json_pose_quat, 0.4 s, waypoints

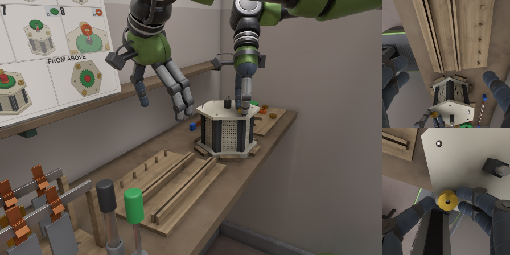R 416 154 142, 2 -3 -100, 51 -86 3, 30, tips 0 -24 145, 12 22 146, -12 23 147. L 475 402 202, -3 -21 -98, 99 -14 0, 99, tips 0 59 146, 12 -58 147, -12 -57 147. Base. Camera 134 777 351, 55 -75 -36, -81 -58 -3
{"right": {"position": [0.416, 0.154, 0.142], "rotation": [0.017, 0.964, 0.265, 0.006], "gripper": 0.030, "thumb": [0.000, -0.024, 0.145], "index": [0.012, 0.022, 0.146], "middle": [-0.012, 0.023, 0.147]}, "left": {"position": [0.475, 0.402, 0.202], "rotation": [0.069, 0.752, 0.651, -0.081], "gripper": 0.099, "thumb": [0.000, 0.059, 0.146], "index": [0.012, -0.058, 0.147], "middle": [-0.012, -0.057, 0.147]}, "base": [0.000, 0.000, 0.000]}

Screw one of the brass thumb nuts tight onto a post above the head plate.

{"right": {"position": [0.414, 0.153, 0.142], "rotation": [0.012, 0.698, 0.716, 0.011], "gripper": 0.029, "thumb": [0.000, -0.024, 0.146], "index": [0.012, 0.023, 0.146], "middle": [-0.012, 0.022, 0.147]}, "left": {"position": [0.476, 0.402, 0.202], "gripper": 0.100, "middle": [-0.012, -0.058, 0.147]}}
